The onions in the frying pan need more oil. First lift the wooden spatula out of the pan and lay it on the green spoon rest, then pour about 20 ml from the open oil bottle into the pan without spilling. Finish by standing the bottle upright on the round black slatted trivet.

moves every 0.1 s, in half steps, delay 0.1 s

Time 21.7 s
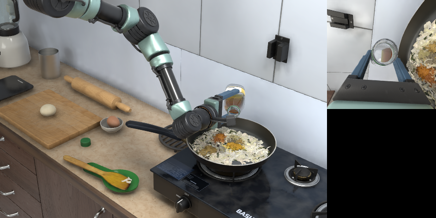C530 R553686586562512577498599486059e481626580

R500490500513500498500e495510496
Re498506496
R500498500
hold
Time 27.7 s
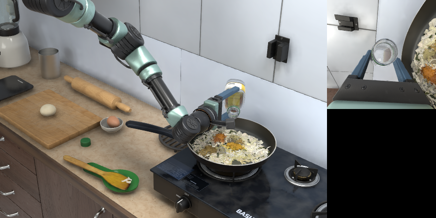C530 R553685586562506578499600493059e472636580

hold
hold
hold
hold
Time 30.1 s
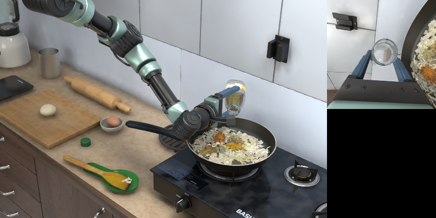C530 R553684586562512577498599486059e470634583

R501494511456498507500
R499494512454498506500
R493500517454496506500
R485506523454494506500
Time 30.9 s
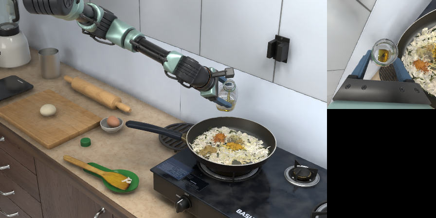C530 R547687596553563556498568426059e451628598

R445554568462470497500
R444554567464470496500
R446552566465470493500
R446550566464470491500e444514492
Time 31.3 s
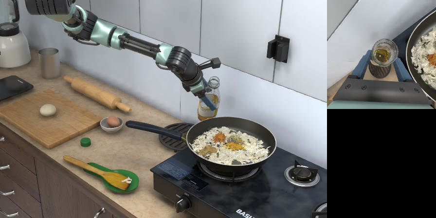C530 R535699611543578546518543411059e437630599

R448550565465472489500
R451548563466472486500
R458540558471474488500
R465534545478480491500
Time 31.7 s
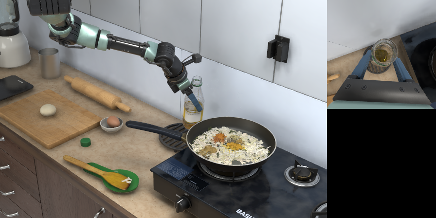C530 R523711627541585532543512411059e425633597

R475524531485486492500
R485514519491490496500
R492506511
hold
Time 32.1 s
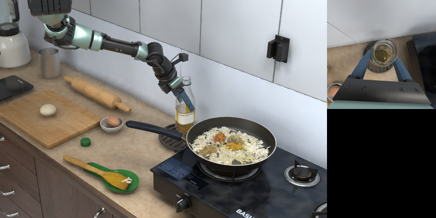C530 R518716633543586527552501415059e423633596

R500498500500500500500
hold
hold
hold
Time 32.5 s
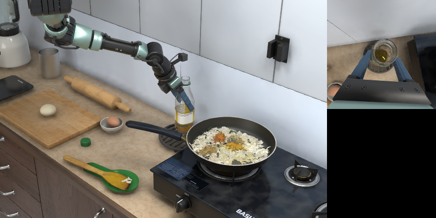C530 R518716633543586527552500415059e423633596

hold
hold
hold
hold
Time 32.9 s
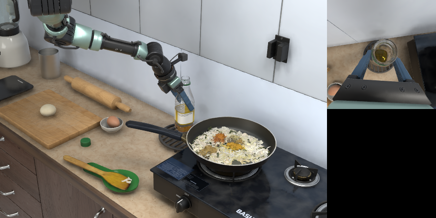C530 R518716633543586527552500415059e423633597

hold
hold
hold
R500514500
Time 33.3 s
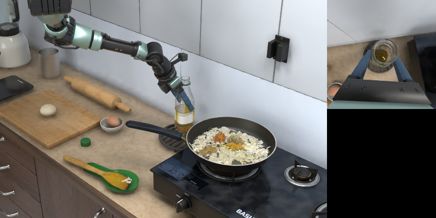C530 R518716633543586527552500415059e423633597

R498526501
R499528503
R499524503
R500520500
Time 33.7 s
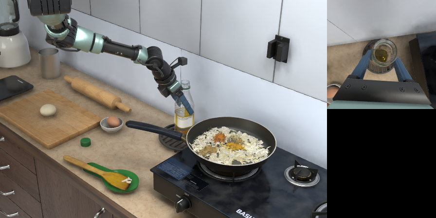C530 R518721634543586527552500415059e425635596

R500516500500500500521
R500508500
hold
hold
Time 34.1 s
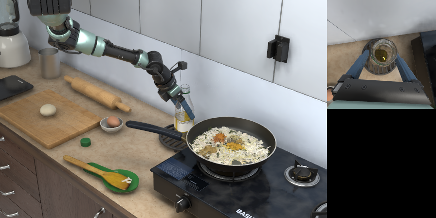C530 R518724634543586526552500415080e426636595

hold
hold
hold
R494488496
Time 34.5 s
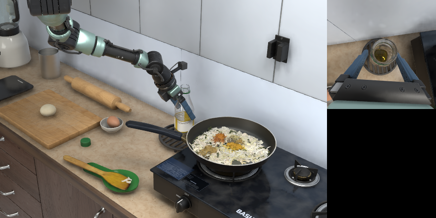C530 R518724634543586526552500415080e426636595

R487474493
R478460489
R473448482e453486499
R471438483e449482501
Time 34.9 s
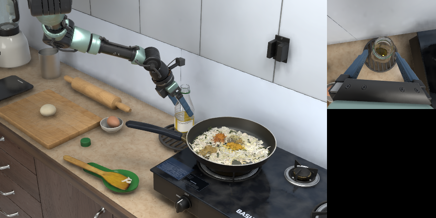C530 R515719632543586527552500415080e421634595

R471434483e450476503
R468426481e451470505
R467418479e451464505
R469422480e456466502
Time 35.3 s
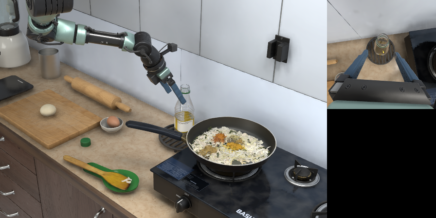C530 R508703628543586527552501415080e410629596

R474432484e463468503
R481450489e477476503
R487470493
R495486496
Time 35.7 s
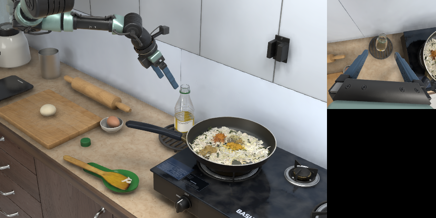C530 R502688624543586527552501415080e401622596

hold
hold
hold
hold
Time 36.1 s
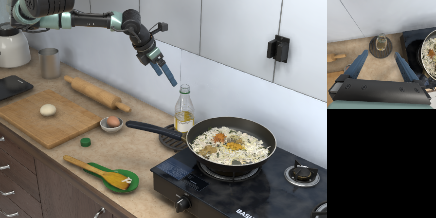C530 R501687624543587527552500415080e400621596

hold
hold
hold
hold
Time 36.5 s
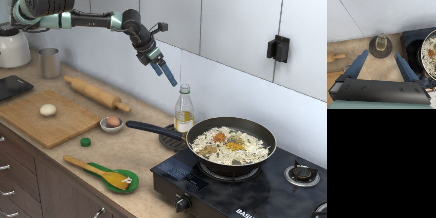C530 R501687624543587526552500415080e400621596

hold
hold
hold
hold
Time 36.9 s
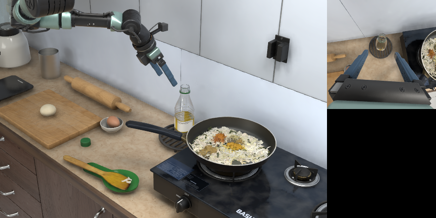C530 R501687624543587526552500415080e400621596

hold
hold
hold
hold
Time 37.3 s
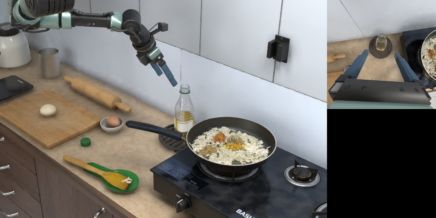C530 R502687624543587526552500415080e400621596

done
